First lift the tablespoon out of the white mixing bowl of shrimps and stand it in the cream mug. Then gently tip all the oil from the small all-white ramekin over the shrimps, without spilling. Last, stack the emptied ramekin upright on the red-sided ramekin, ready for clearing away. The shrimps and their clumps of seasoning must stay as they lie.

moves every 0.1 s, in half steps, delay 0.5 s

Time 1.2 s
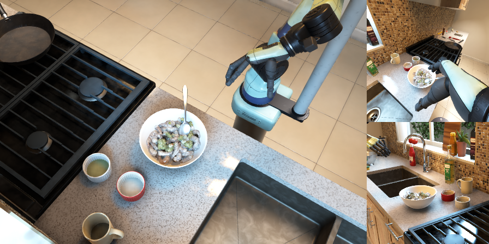C558 R549675394477585452405491529096t515488623i521606624m504606625r487607622l472604602e627656498

hold
Rm500498500
Ri498500500m500481499r500489501l500498501
Ri496500500m500456485r500458494l502476507
Ri495500500m502445462r502437467l506446496
Rm502459456r503449447l507439468
Ri498500500m502482469r502476456l505461455
Rr501496479l501489465
Rm500499494l500501483
Rt500501500i500499500m500500495r500501495
R498504505497502499500t500504501i500496501l501500497
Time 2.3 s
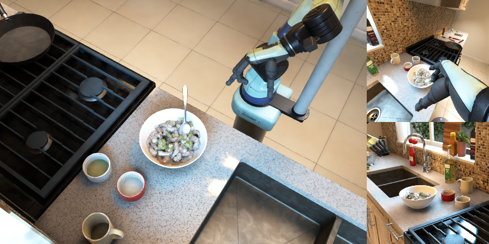C558 R549675394477585452405491529076t515488623i517605624m505553600r488550603l476563606e627656498

R492510513492506494500t500509503i500491503m500500497r500500498l501500498
R484518527486512490500t500507502i500494502r500500499
R476526540480518486500t500503501i500498501m500500501
R471534550474524481500t500502500i500498500m500500501
R467538556469528479500t500512502i500487502m500500499r500501498l500500499
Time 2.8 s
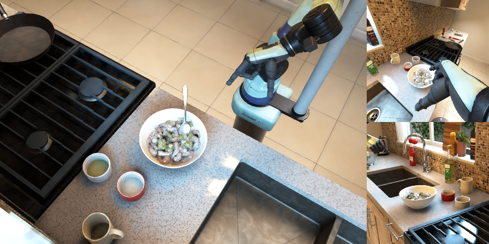C558 R549675394477585452405491529070t515489623i516604624m506544575r490540568l478539560e627656498

R465542559467530478500t500502499i500499499m501500500r500501500l500500501
R464542561467530478500t500500499i500500499r500500501l500500501
R464544561467530478500i499504498m500500501e525520517
R464544561467530478500t500501499i500498499
R466544561467530478500t500503500i500497500
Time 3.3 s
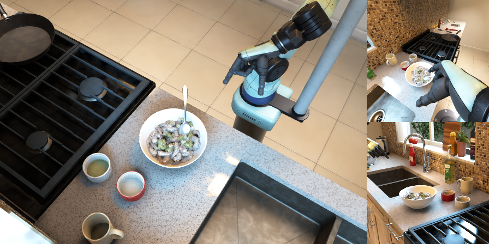C558 R545679400479580444408503539059t515496625i516596626m506544574r490540566l479539559e631658500

R466544561469530477500t500505500i500495500
R464544561469528477500t500504500i500495500
R464544561469528477500t500505500i500495500
R464544561467530478500t500509500i500495500
R466542561467530478500t500505500i500495500
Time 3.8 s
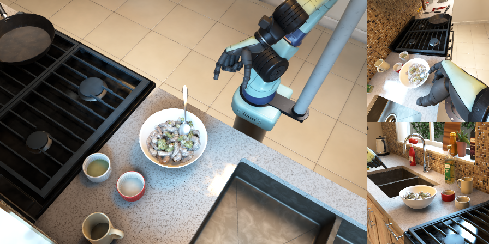C558 R538687412478569431420528554053t515500625i515592625m506544574r490540566l479539560e637662503

R466542561467530478500t500509500i500495500e509506501
R466544561467530478500t500504500i500494500
R467544558467530478500t500509500
R467544558467530478500t500503500i500494500
R467544558467530478500t500508500i500495500
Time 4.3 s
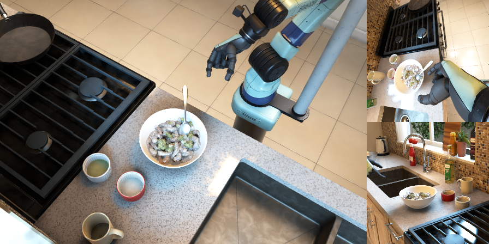C558 R530696423473556422438552559040t516509625i515585626m506544574r490540566l479539560e641665503

R467546556468530475500t500503500i500495500
R470550547468530475500t500504500i500495500
R472554535469530477500t500504500i500495500e482484491
R478558521469528477500t500510498i500491498m500500499r500500499l500500499
R482560504469528479500t500501500i500498500m500499500r500500499l501500500
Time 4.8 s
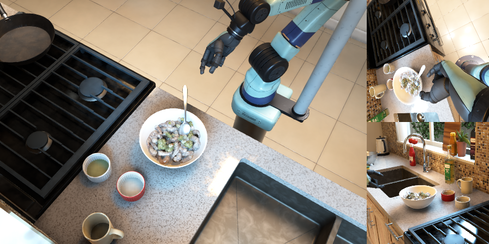C558 R523704435464542417460574554028t515517625i515577626m506544574r490540566l479539560e642666503

R487558494473524482500t500512497i501488497m500500498r500500498l500500499
R490550491478520486500t499498501i499502501m500500501r500500501l500500501
R495534493486514490500r500500501
Rl500500501
R499506498t500497500
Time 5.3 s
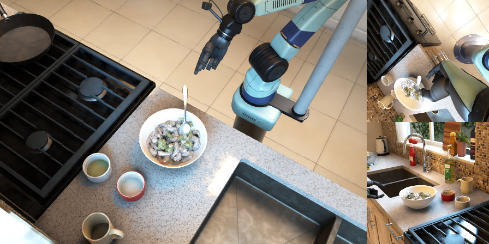C558 R517714443453530417484590541014t516527624i516567625m506544574r490540566l479539559e640664501

Ri500501500
hold
hold
R495504491
R487508481
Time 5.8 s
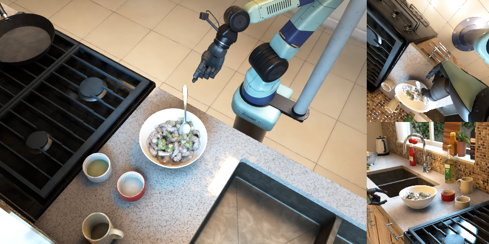C558 R515721442445524420496595531016t515525625i515568626m506543575r490540566l478539560e636661499

R479512469
R471516459
R468516458
R470514457t500505500i500494500
R478510467e456478494
R483506476t500505500i500494500e468486499
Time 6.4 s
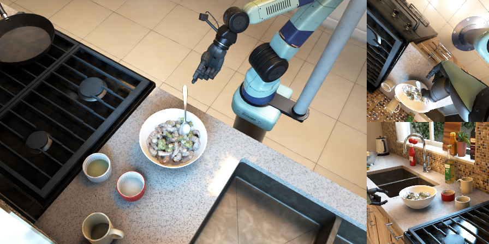C558 R514722441445524420496595531017t515525624i515569626m506543575r490540566l478539560e635660499

R491504486t500504500i500494500e479492501
Rt500504500i500494500e491496499
Rt500504500i501494500
Rt500504500i501493500
Rt500504500i501494500
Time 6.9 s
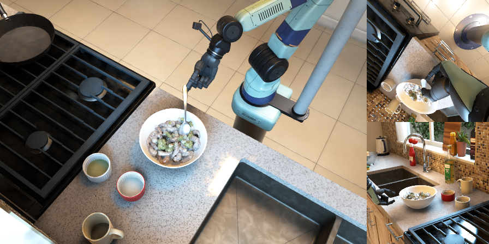C558 R509725433445524420496595531011t515528624i515565626m506543575r490540566l478539560e625654495

Rt500504500i501494499
Rt500504500
Rt500504500
Rt500504499i500496499l500500499
Rt501512495i502486494m500500497r500500498l501500498
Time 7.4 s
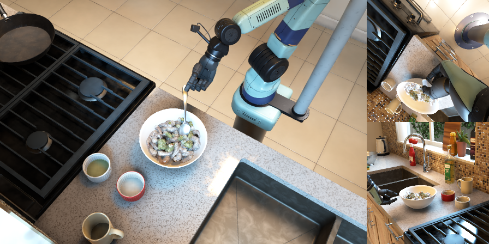C558 R508725431445524420496595531001t515534624i516557626m506543575r490540566l478539560e622653495

Rt502521491i504476489r500500497l501500497
Rt503523489i505475487m500500497r500500497
Rt504524490m500500497r500500497l501500497
Rm500500497r500500497
Rm500500497r500500497l501500498
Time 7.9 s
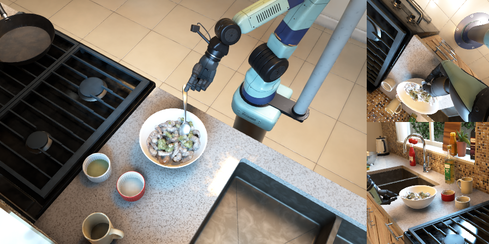C558 R508725431445524420496595531000t515538625i517552626m506543575r490540566l478539560e622653495

R500496500m500500497r500500497l500500498
R499492498504500499500
R501482496511500500500m500500497r500501497l500500498
R500474494517500500500
R501466491523500500500m500500497l500501498
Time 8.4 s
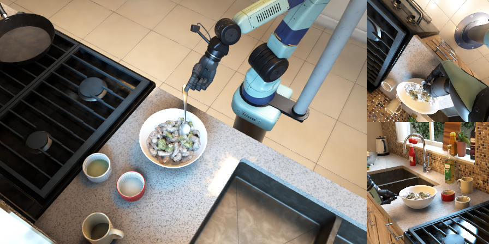C558 R508725431445524420496595531000t515539624i517550625m506544570r490540562l479539556e622653495

R500458489528500501500
R501452485534500501500m500501498r499501499
R500446481537500502500
R500442475540500501500m500501499l500501499
R500436470543500502500r500501499
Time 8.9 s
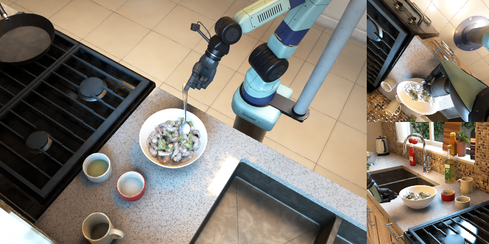C558 R508723430445527421496594535000t515539624i517550625m506544565r491540558l479539553e623653494

R500428464545500501500
R501422460547500502500
R499416454547500502500
R497412450546498503500
R488410443540492505500
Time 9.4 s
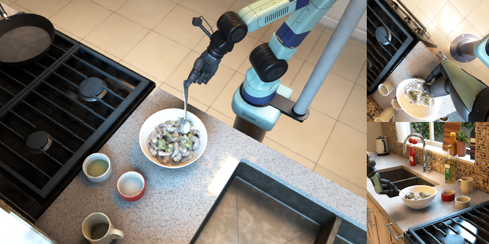C558 R508715428445545429496583556000t515539624i517550625m506545563r490541557l478540551e624653488

R477410434532484508500
R462418422525476512500
R448428412520466514500
R438442401513460514500
R433456394512456515500
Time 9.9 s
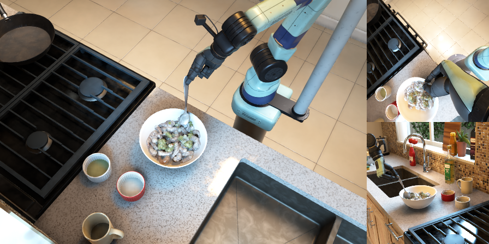C558 R508700420445565447494560579000t514539624i517550625m506545563r490542556l478541551e616649483

R432470390510452516500
R432480390510452518500
R430486391510452518500
R431492388510452518500
R432496390512452517500e409516458
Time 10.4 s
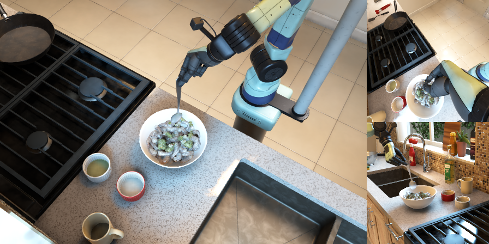C558 R500684405448570451476543587000t514539624i517550625m506545563r490542556l478541551e597645479

R434498390512452517500
R434498390510452518500
R432498390510452518500t505524489i504477488r500501500l500501500
R435498392510450518500
R435500392510452518500
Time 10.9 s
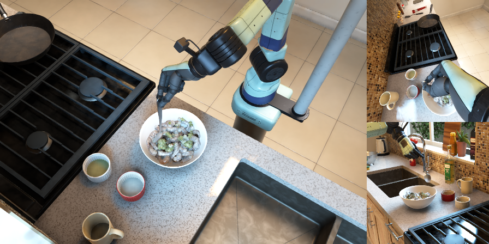C558 R487679382459570441445533577000t514539624i517550625m506545563r490542556l478541551e576646473

R437500393510452516500
R435500393510452516500
R435500393510452516500
R436504395510452518500
R438512397510452518500
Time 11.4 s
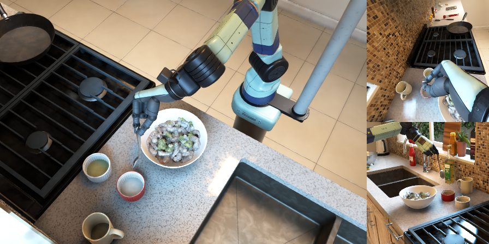C558 R474679360472571435419519556000t515539624i517550625m506545563r490543556l478542551e558651462

R442522402510456516500
R449532414509460514500
R459536432506468511500
R470532456503478509500
R483520474
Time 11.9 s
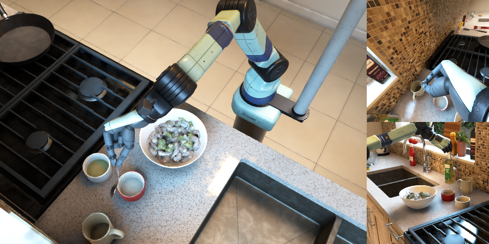C558 R462679338487574434404506526000t515539624i518550625m506545563r490543556l478542551e541662448

hold
hold
hold
Rt506523489
hold
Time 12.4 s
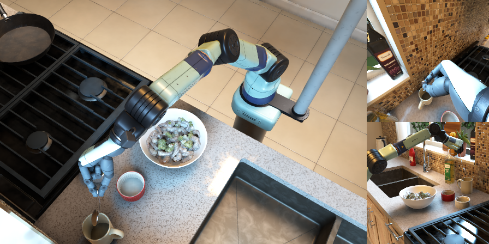C558 R452685322498578437400497500000t515539624i518550625m506545563r490543556l478542551e530678433

R500510500
R500524500499500498500
R498546501499498496500e485500524
R496560501498498494500e481498530
R497574503497498497500e480496534
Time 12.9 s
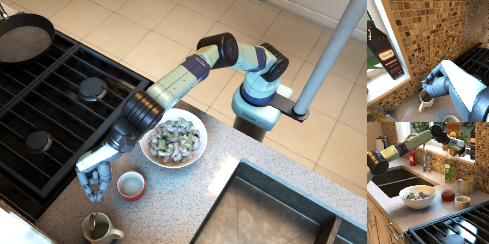C558 R451686320498578437400495498000t515539624i518550625m506545563r490543556l478542551e530680432

R499578503e485492537
R501580504495500504500
R503578503494500508500
R506570504493500511500
R509562507492500513500
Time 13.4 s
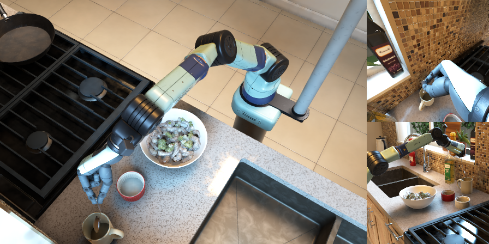C558 R451692320499577437400497497000t516539623i518550625m506545563r490543556l478542551e528679435

R513548508494500513500
R513538508494498513500
R513526506
R510518505496500506500
R508510504497500503500
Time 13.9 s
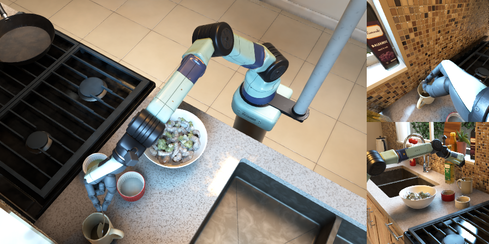C558 R451707321497575434400494497000t516539623i518550625m506545563r490543556l478542551e526677441

R503506503499500503500
hold
hold
hold
Rt504518493i502485493m500500501
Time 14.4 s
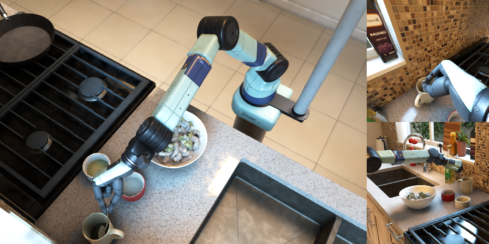C558 R453715322492572431401486497000t516539623i518550625m506545563r490543556l478542551e530672444

Rt501501501i499506501m500500513r500498504l501499501
Rt502467503i498539501m498517540r499501530l502495513
Rt501438493i500568490m497558550r497534556l501507542
Rt499432483i504569482m498584530r495579547l495547551
Rt499455481i505540483r497585518l488586520
Rt498479485r501556493l492573495
